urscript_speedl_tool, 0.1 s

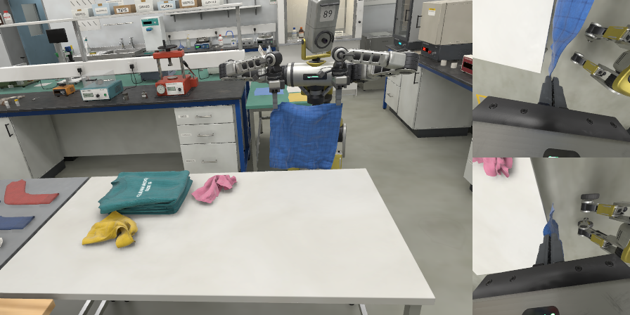R 140 465 1517, -1 100 -6, 9 6 99, 2. L 418 464 1490, 0 100 -6, 9 6 99, 2. Base. Camera 1571, -4 42 91, 100 8 0

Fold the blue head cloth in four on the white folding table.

speedl(in_tool([0.103, 0.046, 0.097, 0.00, 0.00, 0.00]), a=5) # right
rq_move(248) # right
speedl(in_tool([0.113, 0.042, 0.098, -0.07, 0.03, 0.00]), a=5) # left
rq_move(255) # left
set_base([0.000, 0.000, 0.00])
